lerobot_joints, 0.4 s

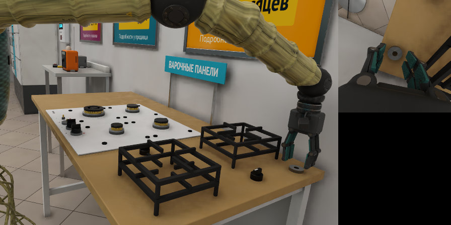R joints 100 31 42 47 -53 -67 -11, 979 -469 42, 0 0 -100, -26 97 0, 54. Torso joints 657. Base. Camera 283 -965 344, 43 87 -24, 90 -43 7
{"j1.pos": 100.1, "j2.pos": 31.4, "j3.pos": 42.5, "j4.pos": 46.9, "j5.pos": -52.6, "j6.pos": -67.1, "j7.pos": -10.8, "grip.pos": 48, "t1.pos": 656.8, "forward.pos": 0.0, "left.pos": 0.0, "turn_left.pos": 0.0}

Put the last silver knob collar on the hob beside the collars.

{"j1.pos": 98.4, "j2.pos": 30.8, "j3.pos": 42.2, "j4.pos": 45.9, "j5.pos": -52.1, "j6.pos": -65.9, "j7.pos": -11.3, "grip.pos": 49, "t1.pos": 656.9, "forward.pos": 0.0, "left.pos": 0.0, "turn_left.pos": 0.0}
